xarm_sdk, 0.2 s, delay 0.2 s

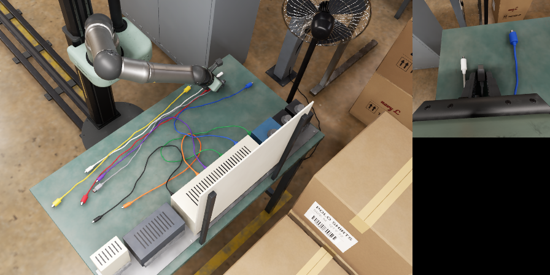R 473 293 921, 2 67 -74, 100 -3 0, 21. Camera 1180 -584 2336, -33 39 -86, 68 73 7
arm.set_servo_cartesian([472.8, 293.2, 920.6, -179.8, -42.0, 88.3])
arm.set_gripper_position(159)

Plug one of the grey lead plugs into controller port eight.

arm.set_servo_cartesian([472.8, 293.3, 927.6, -179.8, -42.0, 88.3])
arm.set_gripper_position(3)
